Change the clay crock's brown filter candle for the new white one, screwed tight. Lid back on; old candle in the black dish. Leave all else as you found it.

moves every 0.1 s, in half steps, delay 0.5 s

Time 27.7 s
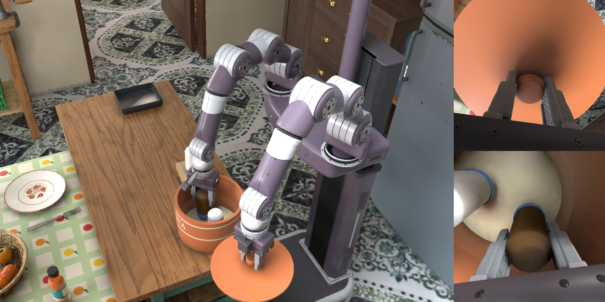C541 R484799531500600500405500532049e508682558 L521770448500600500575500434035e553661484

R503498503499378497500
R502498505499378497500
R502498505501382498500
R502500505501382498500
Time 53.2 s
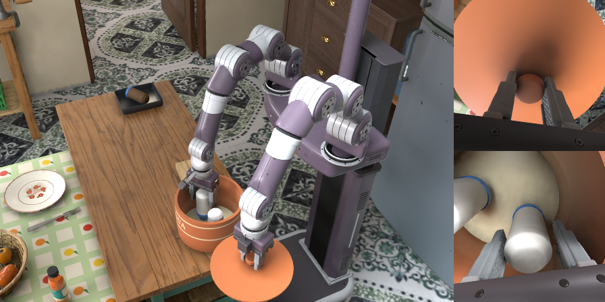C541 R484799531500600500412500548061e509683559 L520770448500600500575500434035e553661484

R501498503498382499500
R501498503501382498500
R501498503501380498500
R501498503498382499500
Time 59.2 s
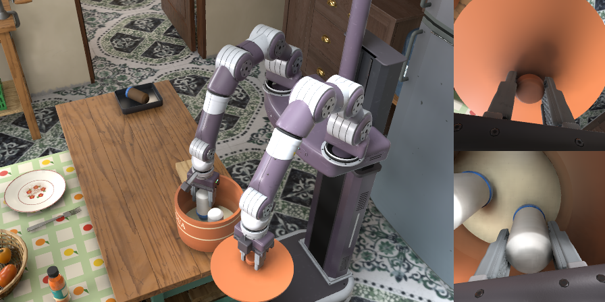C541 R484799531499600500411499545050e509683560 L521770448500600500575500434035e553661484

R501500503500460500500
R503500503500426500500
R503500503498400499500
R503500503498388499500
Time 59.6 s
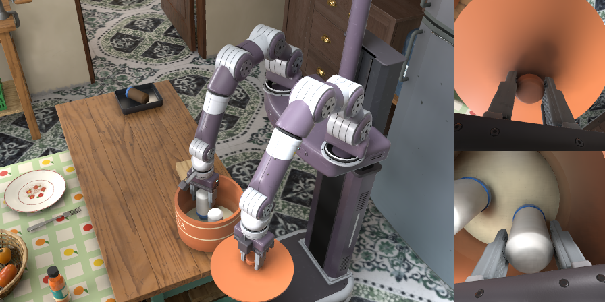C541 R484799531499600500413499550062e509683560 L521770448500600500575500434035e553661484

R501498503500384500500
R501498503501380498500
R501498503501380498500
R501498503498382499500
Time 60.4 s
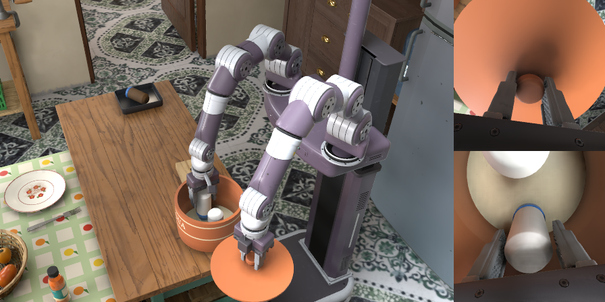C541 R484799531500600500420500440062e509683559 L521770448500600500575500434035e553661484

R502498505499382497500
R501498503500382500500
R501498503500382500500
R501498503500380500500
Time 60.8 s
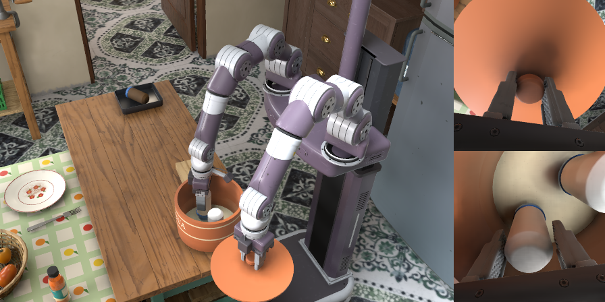C541 R484799531500600500497500400062e509683560 L521770448500600500575500434035e553661484

R501498503498382499500
R501498503498380499500
R501498503500380500500
R501498503500380500500
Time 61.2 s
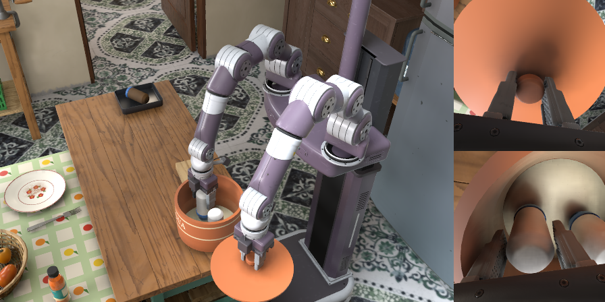C541 R484799531500600500576500435062e509683560 L521770448500600500575500434035e553661484

R501498503498382499500
R500498504498382499500
R500498504500380500500
R501498503500380500500
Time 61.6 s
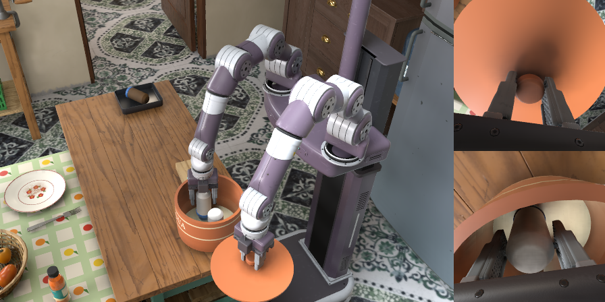C541 R484799531500600500598500519062e509683560 L521770448500600500575500434035e553661484

R504498502498382499500
R503498503498388499500
R501498503500408500500
R501498503500438500460
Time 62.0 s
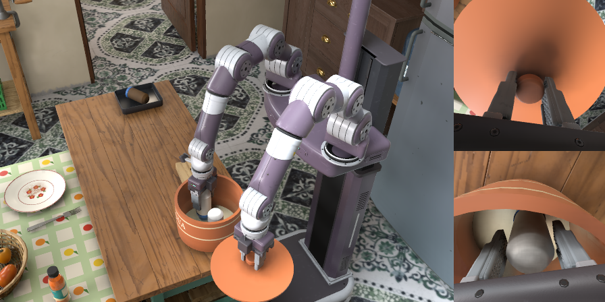C541 R484799531500600500556500583062e509683560 L521770448500600500575500434035e553661484

R501498503498468499460
R500498504498490499460
R500498504500500500490
R500498504500508500490
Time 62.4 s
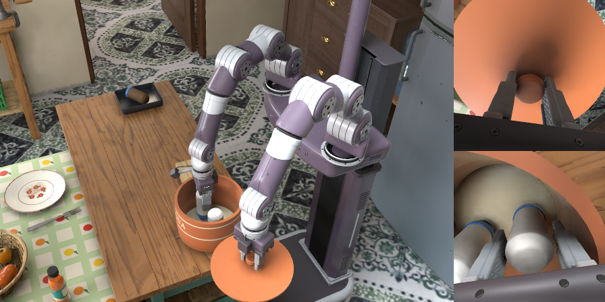C541 R484799531500600500461500592062e509683560 L521770448500600500575500434035e553661484

R500498504500540500490
R501498503500574500500
R501496503499600502500
R501496503499614502500
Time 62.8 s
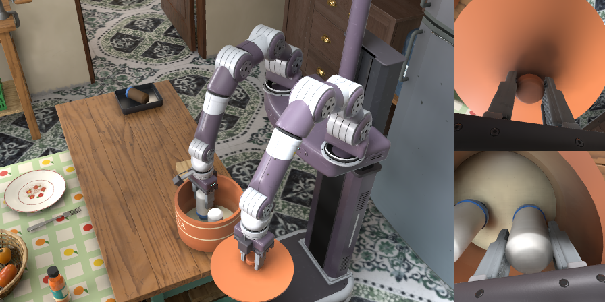C541 R484799531500600500436500577050e509683559 L521770448500600500575500434035e553661484

R501496503499618502500e496496494 Le500502500
R501496503501618503500
R501496503501618503500
R501496503501620503500
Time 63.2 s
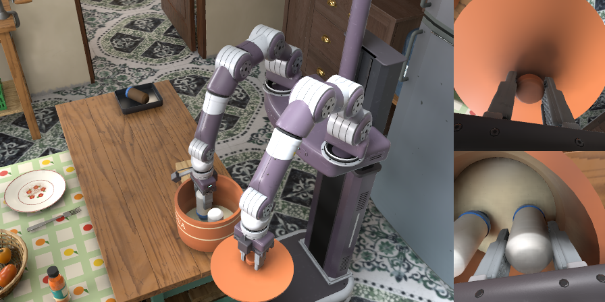C541 R484799531500600500460500592050e509683560 L521770448500600500575500434035e553661484

R501496503502618501500
R501496503502618501500
R501496503504620502500
R499496502504618502500
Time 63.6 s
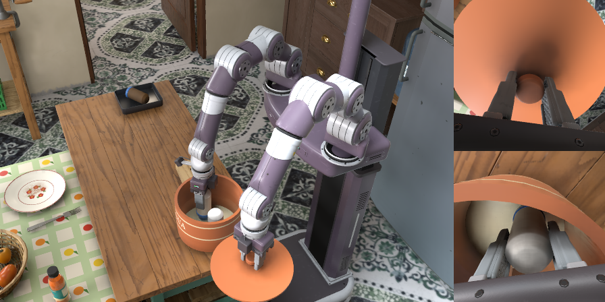C541 R484799531500600500544500590050e508683559 L520770448500600500575500434035e553661484

R499496502502618501500
R499496502502620501500
R499496502502620501500
R499496502502618501500
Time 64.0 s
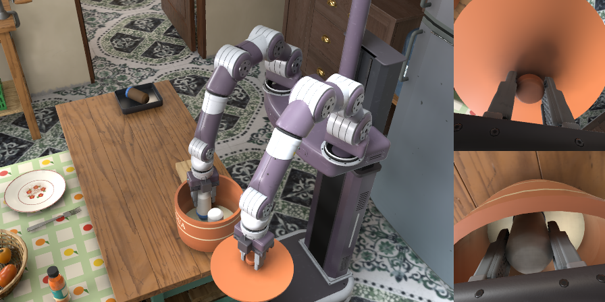C541 R484799531500600499598500521050e508683559 L521770448500600500575500434035e553661484

R498496504503618499500
R498496504503620499500
R498496504503620499500
R498494504503620499500
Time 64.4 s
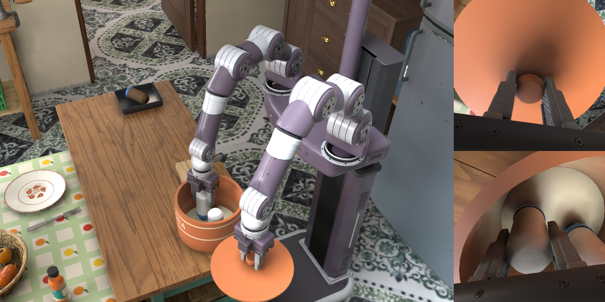C541 R484799531500600499577500437050e509683559 L521770448500600500575500434035e553661484

R498494504503618499500
R498494504503620499500
R500494504503620499500
R500494504503618499500
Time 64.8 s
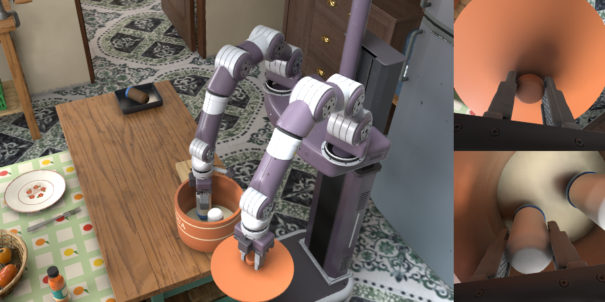C541 R484800531499600499499499400050e509683559 L521770448500600500575500434035e553661484

R500494504501620498500
R500494504501614498500
R500494504501590498500
R500494504501560498500
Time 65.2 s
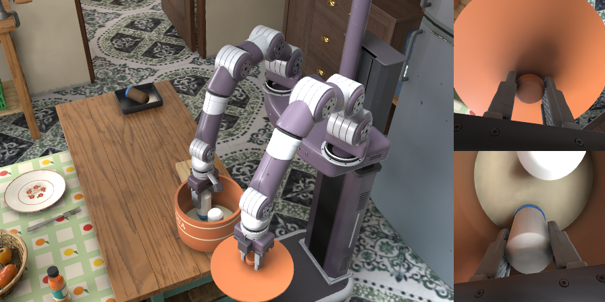C541 R484800531499600499421499439050e509683559 L521770448500600500575500434035e553661484

R500494504501532498500
hold
hold
R500494504501500498512
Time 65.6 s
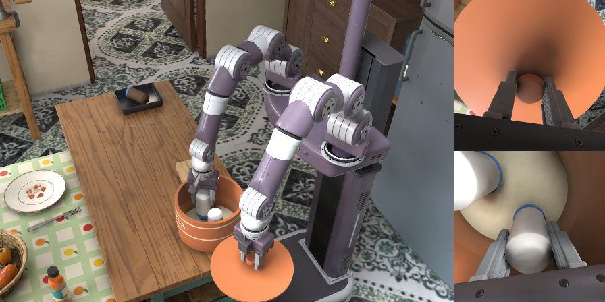C541 R484800531499600500403499522050e509683559 L521770448500600500575500434035e553661484

hold
hold
hold
R503498503500494500500
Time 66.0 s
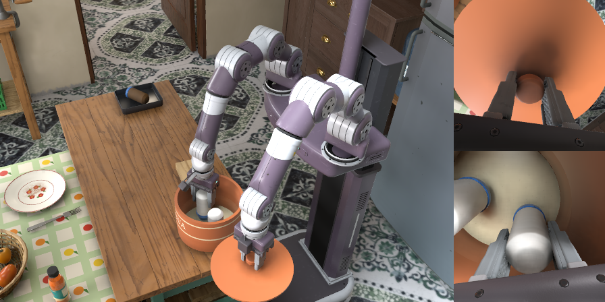C541 R484800531499600500413499549050e509683559 L521770448500600500575500434035e553661484

R503500503500470500500
R503500503500442500500
R501500503500422500500
R501498503498410499500
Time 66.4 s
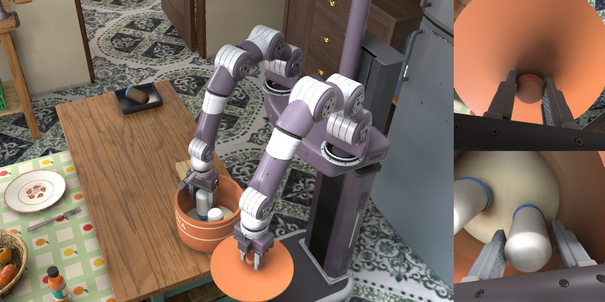C541 R484799531500600500413500549062e509683559 L520770448500600500575500434035e553661484

R501498503498408499500
R501498503500408500500
R501498503500406500500
R501498503500410500500
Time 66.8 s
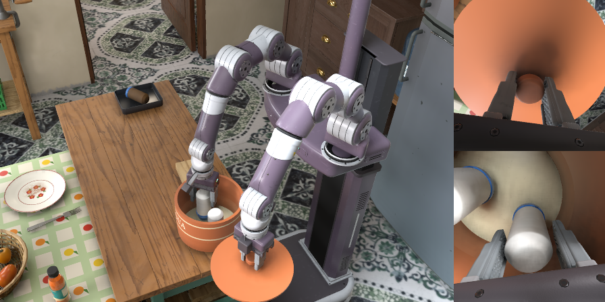C541 R484799531500600500404500529062e509683559 L521770448500600500575500434035e553661484

R501498503500428500500
R501498503500452500460
R501496503500476500460
R501496503500492500460
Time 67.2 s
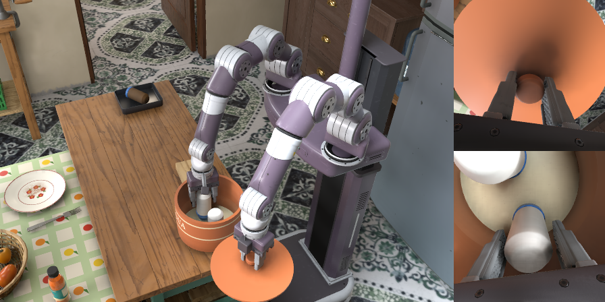C541 R484799531500600500408500462062e509683559 L521770448500600500575500434035e553661484

R501496503498498499490
R501496503498506499490
R501496503500532500490
R501496503500562500500
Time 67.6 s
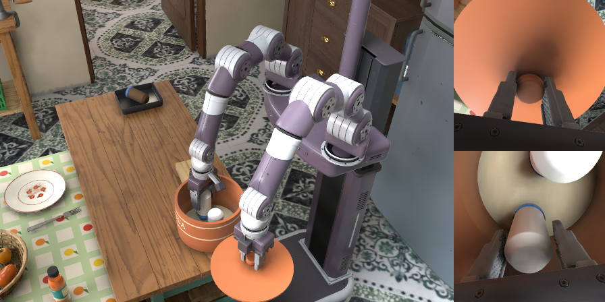C541 R484800531499600500440500420053e509683559 L521770448500600500575500434035e553661484

R501496503500584500500
R501496503500594500500
R501496503500584500500
R499496502500568500500
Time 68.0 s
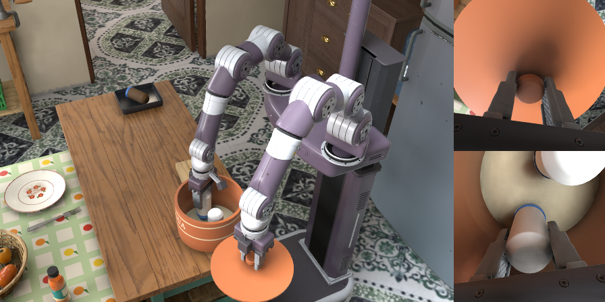C541 R484800531499600500443500418049e509683559 L521770448500600500575500434035e553661484

R499498502500552500500
R499500502500542500500
R499502502500536500500
R499502502500534500500
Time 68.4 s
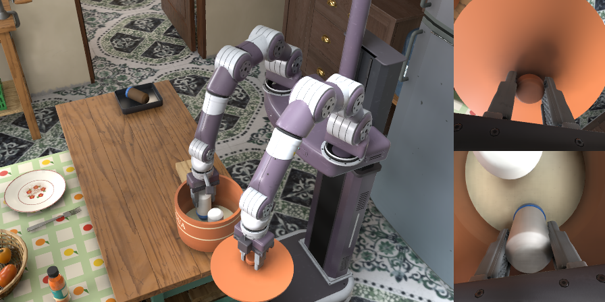C541 R484800531500600500407500463049e509683559 L521770448500600500575500434035e553661484

R499502502500532500500
R499502502500528500500
R499502502500518500500
R498502504500514500500
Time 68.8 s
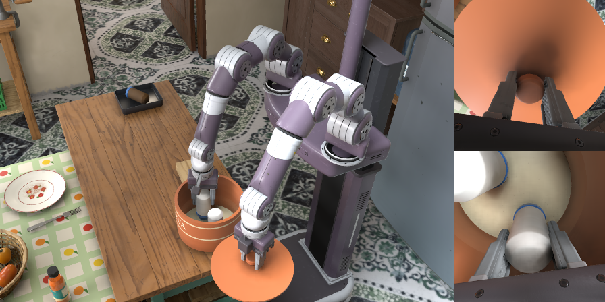C541 R484800531500600500400500505049e509683559 L521770448500600500575500434035e553661484

hold
hold
R500500504500510500513
hold
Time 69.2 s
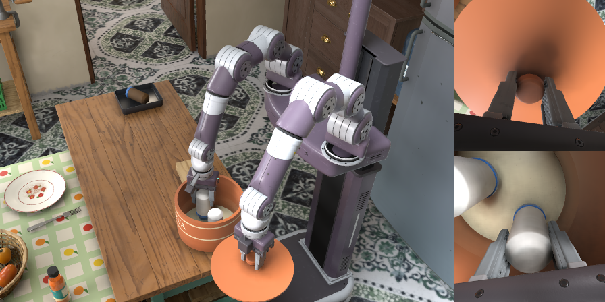C541 R484800531500600500403500523049e509683559 L521770448500600500575500434035e553661484

hold
hold
R503492503 L500492511500502500500
R503480503 L495492522500506500500
R501460503 L486492540500512500500
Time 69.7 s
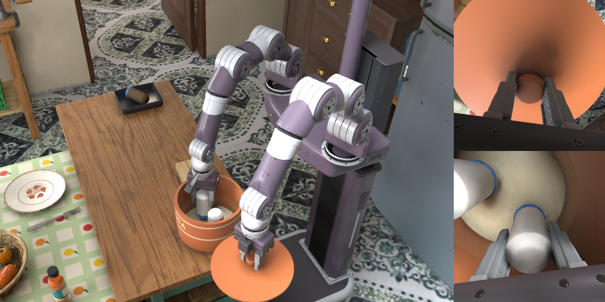C541 R484800531500600500403500526049e509683559 L521770448500600500575500434035e553661484

R501442503 L477492560500518500500
R500424504 L471492579500522500500
R500408511500502500500 L464494594500526500500
R490416533500510500500 L461494601500530500500
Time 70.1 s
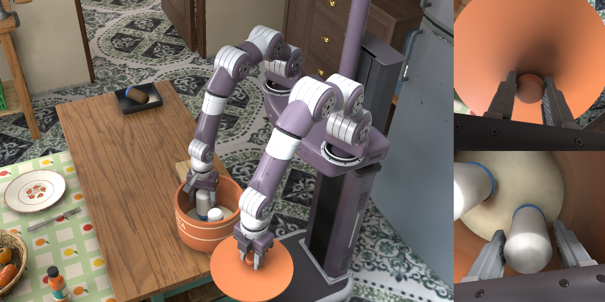C541 R484800531500600500404500529062e509683559 L520770448500600500575500433035e553661484

R473446565501520498500 L458492602500532500500
R461470588501526498500 L458492602502532501500
R456480598502528501500 L458494604502532501500
R457484599502528501503 L460494603500530500500
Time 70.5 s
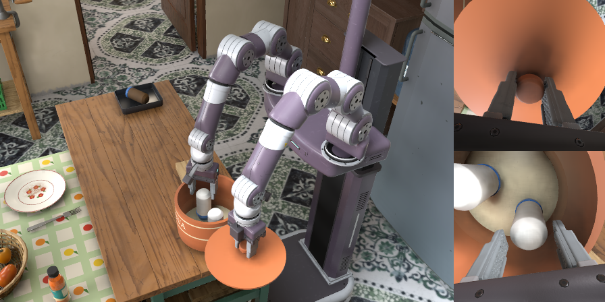C541 R484788531500600500405500530062e511674562 L515770460500600500565500424035e550659491

R460484598502530501500 L459494605500530500500
R463486591502528501500 L458492602502532501500
R466488581502524501500 L459494600502532501500
R474492563503518499500 L464500589500528500500
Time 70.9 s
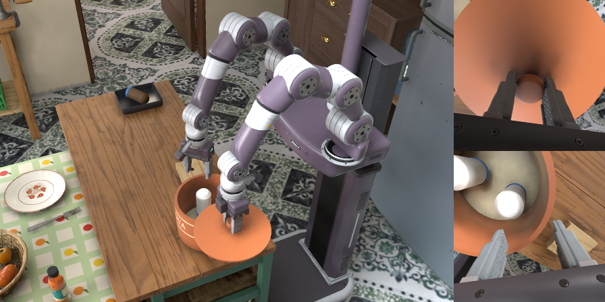C541 R479775543500600499409500542062e511663573 L506770482500600500546500411035e545657502

R483492543503512499500 L469510574500522500500
R491494525500506500500 L480520548502514501500
L493524521
L500522504501502503500
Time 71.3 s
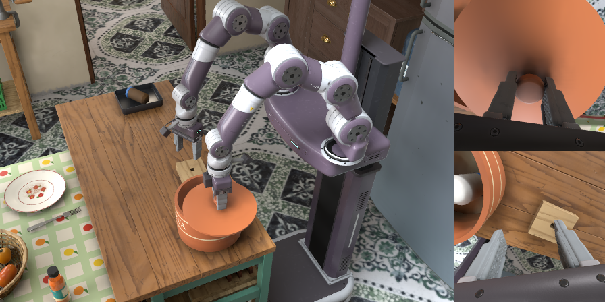C541 R470772563500600499420500560065e507659585 L497770504500600500524500403035e540657515

R503498499502500501500 L503518499
L503510499
hold
L502496501
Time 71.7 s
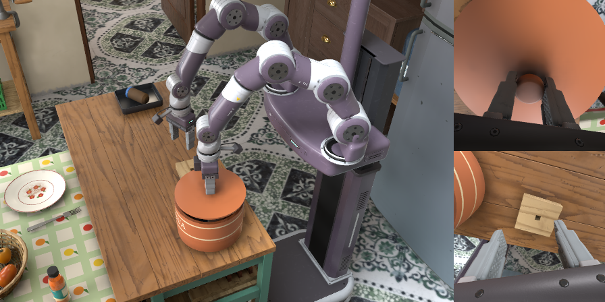C541 R466770574500600499427501568065e505658591 L490773520501600500507500400035e535661523

hold
hold
hold
hold
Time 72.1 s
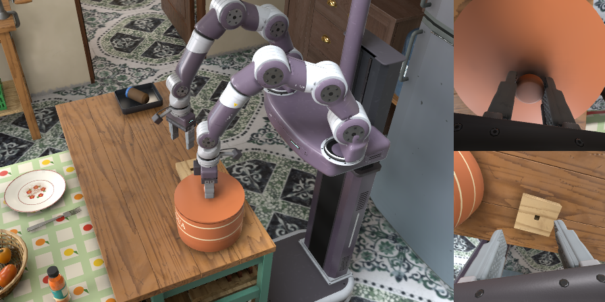C541 R466770574500600500427500568065e505658591 L490778521500600500506500400035e532664523

R503498499 L503494499
L503494497
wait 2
R504498500
L502498501500500500535
hold
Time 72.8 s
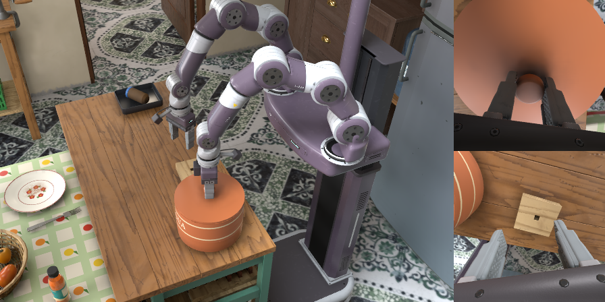C541 R465770574500600500427500568065e505658591 L490778521500600500506500400035e532664523

hold
hold
L504498500
L504486500
L506470501
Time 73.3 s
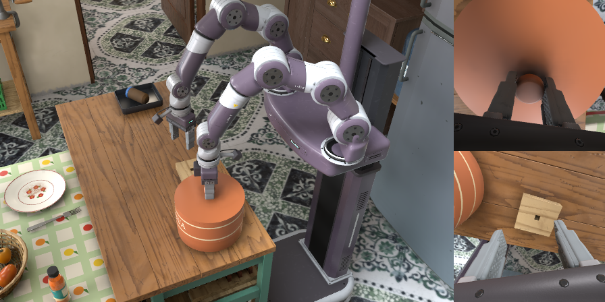C541 R466770573500600500427500568065e505658590 L490778520500600500507500400035e532665523

L513448501
L519432502
L528426502
L531430503
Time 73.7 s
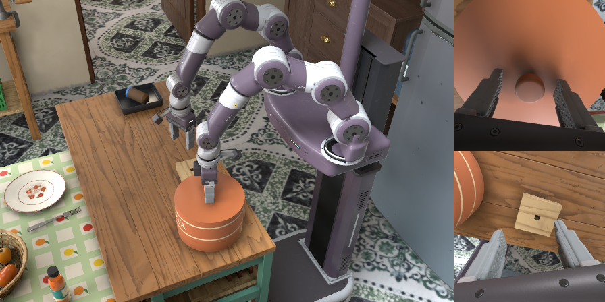C541 R466770573500600500427500568065e505658590 L490778520500600500506500400070e532664523

L528446502
L520464500
L511482500
hold
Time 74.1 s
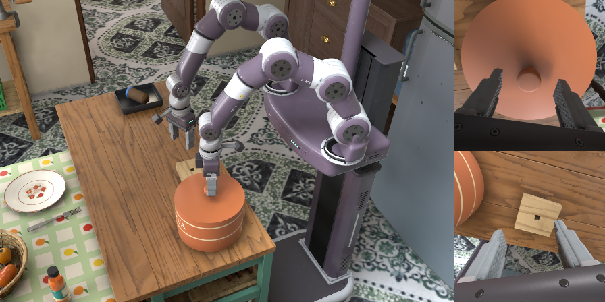C541 R466770574500600500427500568065e505658590 L492768521500600500506500400070e538657523

hold
hold
hold
hold
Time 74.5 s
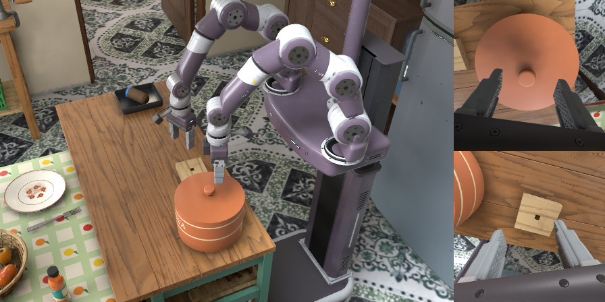C541 R466770574500600500427500568065e505658590 L497756521499600500506500400070e547649524

hold
hold
hold
hold
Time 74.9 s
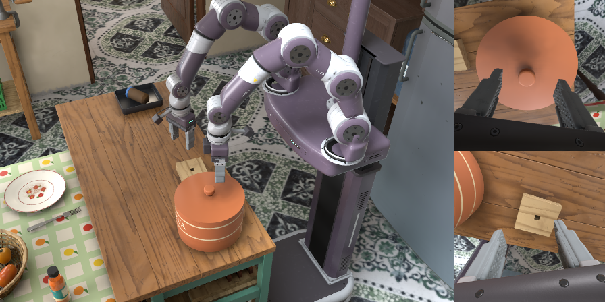C541 R466770573500600500427500568065e505658590 L498756521500600500506500400070e547649524

hold
hold
hold
hold
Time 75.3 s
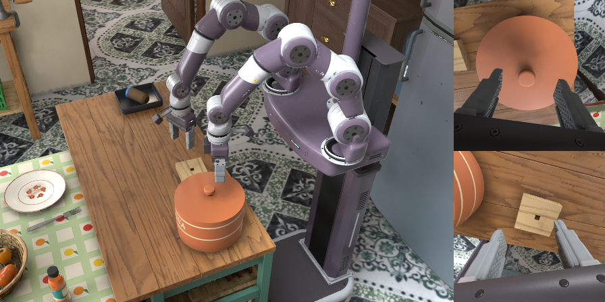C541 R466770573500600500427500568065e505658590 L498756521500600500506500400070e547649524

hold
hold
hold
hold
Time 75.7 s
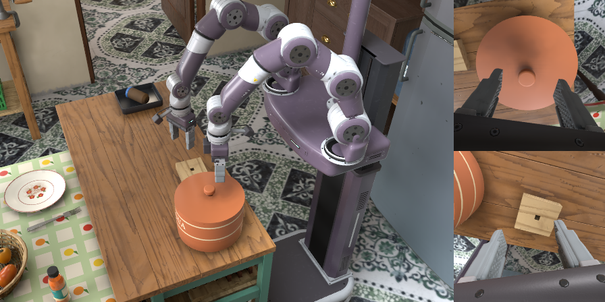C541 R466770573500600500427500568065e505658590 L498756521500600500506500400070e547649524

done
